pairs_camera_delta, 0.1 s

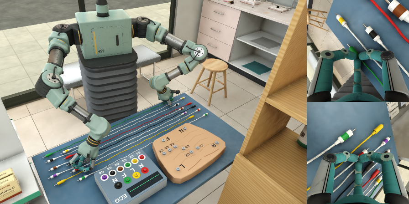R -345 310 1091, -47 84 25, -83 -52 18, 5, tips 0 -9 133, 10 5 130, -9 7 133. L 103 -7 1531, 34 44 83, 34 77 -54, 7, tips 0 11 132, 11 -6 131, -8 -6 132. Base. Camera 929, 4 -79 -61

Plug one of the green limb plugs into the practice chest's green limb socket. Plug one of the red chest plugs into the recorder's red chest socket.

R: position x=-2 y=-1 z=+0 rotation rx=+0.1 ry=-0.1 rz=+0.1 grip=-5 thumb thumb_x=+0 thumb_y=+3 thumb_z=-2 index index_x=-4 index_y=-2 index_z=-1 middle middle_x=+4 middle_y=-4 middle_z=-3 | L: position x=+0 y=-2 z=+0 rotation rx=+0.4 ry=+0.1 rz=+0.2 grip=-7 thumb thumb_x=+0 thumb_y=-3 thumb_z=-1 index index_x=-3 index_y=+2 index_z=-1 middle middle_x=+3 middle_y=+4 middle_z=-3 | base forward=+0 left=+0 turn_left=+0.0
